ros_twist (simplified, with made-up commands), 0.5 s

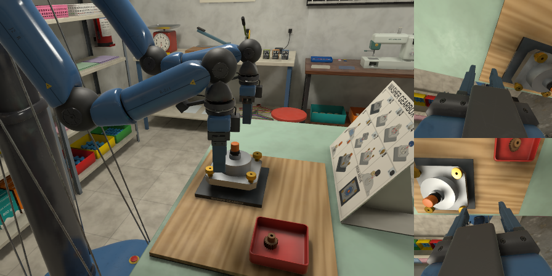R 519 -147 1011, 0 0 -100, 4 -100 0, 70. L 584 180 985, 0 0 -100, -8 -100 0, 35. Base. Camera 577 -752 1367, -13 89 -44, 99 13 -3

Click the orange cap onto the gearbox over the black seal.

right_twist: {linear: {x: 0.000, y: -0.002, z: -0.001}, angular: {x: 0.00, y: 0.00, z: 0.00}}
right_gripper: {position: 0.070}
left_twist: {linear: {x: 0.000, y: 0.000, z: 0.000}, angular: {x: 0.00, y: 0.00, z: 0.00}}
left_gripper: {position: 0.035}
cmd_vel: {linear: {x: 0.000, y: 0.000}, angular: {z: 0.000}}
